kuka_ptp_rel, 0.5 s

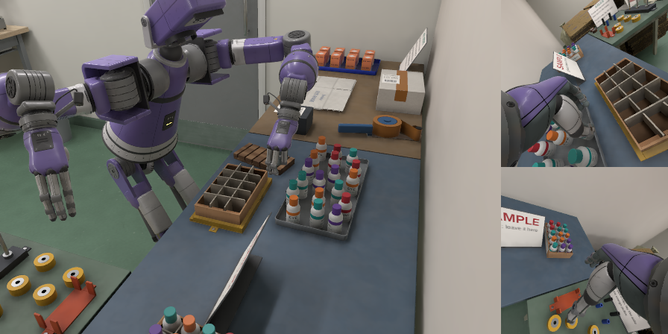R joints 124 112 -67 115 -100 86 -150, 330 -540 274, 0 -1 -100, 86 -50 0, 96, tips 15 -12 123, 21 106 124, 4 106 125, -13 107 122. L joints 127 35 -103 104 102 -43 -10, 490 -9 126, 0 -1 -100, -27 96 -1, 37, tips 15 -21 124, 24 -73 126, 7 -73 125, -10 -40 66. Torso joints 407. Base. Camera 1017 -839 741, -51 68 -53, 81 59 -2

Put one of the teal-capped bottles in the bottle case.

R: PTP_REL {A1 0.08, A2 -0.05, A3 0.23, A4 -0.06, A5 0.08, A6 0.20, A7 -0.05}
L: PTP_REL {A1 -2.91, A2 -4.54, A3 1.78, A4 -13.93, A5 7.15, A6 -3.40, A7 -12.55}
L: GRIP(37.0)
SET_torso({t1 -1.0})
